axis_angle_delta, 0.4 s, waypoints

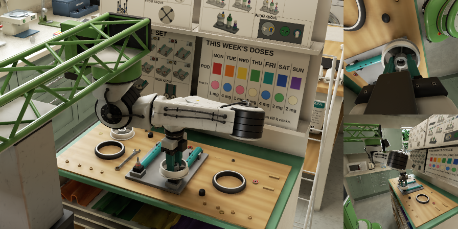R 565 -72 109, 0 0 -100, -99 17 0, 34. Base. Camera -693 -661 1059, 80 38 -47, 43 -90 1

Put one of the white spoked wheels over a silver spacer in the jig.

position: 0.0 0.0 -2.0; gripper: 0.0
base: 0.0 0.0 0.0
